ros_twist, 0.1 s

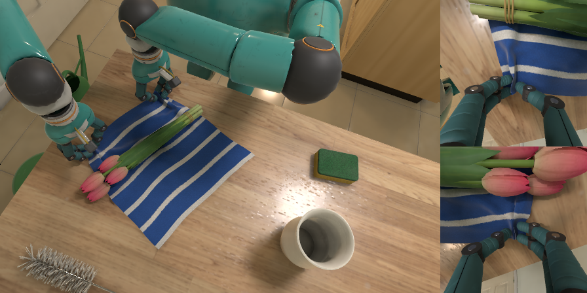R 560 -103 17, 1 0 -100, 94 -33 1, 8, tips 0 -12 145, 12 14 146, -12 13 146. L 371 -37 17, 0 0 -100, 94 -33 0, 5, tips 0 12 145, 12 -10 146, -12 -10 146. Base. Camera 688 223 614, -39 -9 -92, -40 91 8

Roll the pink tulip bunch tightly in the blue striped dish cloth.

right_twist: {linear: {x: 0.000, y: 0.000, z: 0.000}, angular: {x: 0.00, y: 0.00, z: 0.00}}
right_gripper: {position: 0.001}
right_thumb: {thumb_x: 0.000, thumb_y: 0.020, thumb_z: -0.004}
right_index: {index_x: 0.000, index_y: 0.000, index_z: 0.000}
right_middle: {middle_x: 0.000, middle_y: 0.000, middle_z: 0.000}
left_twist: {linear: {x: 0.006, y: 0.002, z: -0.010}, angular: {x: 0.00, y: 0.00, z: 0.00}}
left_gripper: {position: 0.000}
left_thumb: {thumb_x: 0.000, thumb_y: -0.015, thumb_z: -0.001}
left_index: {index_x: 0.000, index_y: 0.015, index_z: 0.000}
left_middle: {middle_x: 0.000, middle_y: 0.015, middle_z: 0.000}
cmd_vel: {linear: {x: 0.000, y: 0.000}, angular: {z: 0.00}}
